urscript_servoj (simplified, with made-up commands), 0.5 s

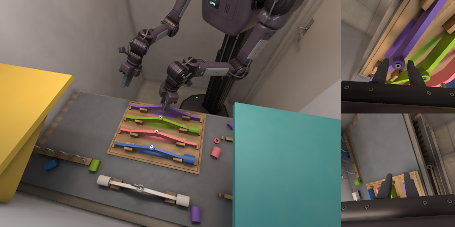R joints 27 10 -28 89 -18 -76 -66, 643 -87 1006, 58 0 -82, -76 -37 -54, 24. L joints 11 -2 -18 100 25 -93 154, 540 115 968, 29 -9 -95, 32 95 0, 38. Torso joints 851. Base. Camera 778 502 1595, -32 -44 -84, -81 59 -1
right: servoj([0.4662, 0.1672, -0.4836, 1.5490, -0.3112, -1.3204, -1.1471])
right: rq_move(199)
left: servoj([0.1884, -0.0340, -0.3061, 1.7458, 0.4335, -1.6268, 2.6964])
left: rq_move(167)
set_torso([0.851])
set_base([0.000, 0.000, 0.0000])

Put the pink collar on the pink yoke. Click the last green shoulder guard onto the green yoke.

left: servoj([0.1942, -0.0066, -0.3135, 1.8049, 0.4116, -1.6714, 2.6552])
set_base([0.000, 0.000, -0.0004])
